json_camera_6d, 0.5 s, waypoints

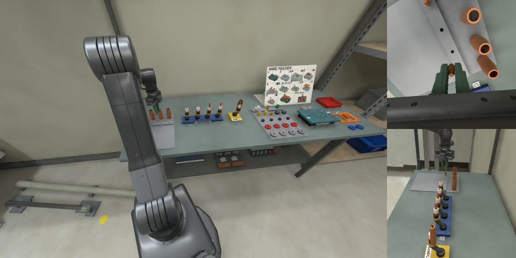R -234 -115 829, 0 71 71, 23 -69 69, 10. Base. Camera 620, 0 -71 -70
{"arm": {"position": [-0.234, -0.115, 0.829], "rotation": [-0.973, -0.164, 0.165, 0.233, -0.687, 0.688], "gripper": 0.010}, "base": [0.000, 0.000, 0.000]}

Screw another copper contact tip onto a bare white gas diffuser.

{"arm": {"position": [-0.120, -0.150, 0.811], "rotation": [-0.922, 0.274, -0.275, -0.388, -0.646, 0.657], "gripper": 0.000}, "base": [0.000, 0.000, 0.000]}
